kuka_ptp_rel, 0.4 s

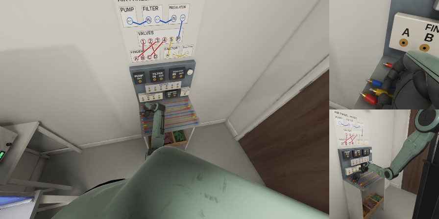R joints 66 26 66 34 -61 -12, 473 -537 799, 37 27 -89, 60 -80 1, 0, tips 23 42 128, 26 67 131, 8 53 77, -14 50 69. Torso joints 652. Base. Head -65 52. Camera 60 -68 1625, 26 -56 -79, -91 -42 0

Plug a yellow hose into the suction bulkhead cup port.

PTP_REL {A1 1.64, A2 0.36, A3 0.39, A4 0.57, A5 -1.51, A6 -1.08}
SET_middle({middle_x 0.0, middle_y 0.5, middle_z -0.9})
SET_ring({ring_x 0.0, ring_y 0.6, ring_z -0.9})
